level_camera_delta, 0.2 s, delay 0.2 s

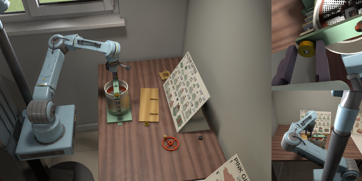R -159 937 1177, 0 100 0, -9 0 -100, 34. Camera 1153, -2 67 75, 100 4 0

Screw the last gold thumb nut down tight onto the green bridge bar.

R513500505500398500500
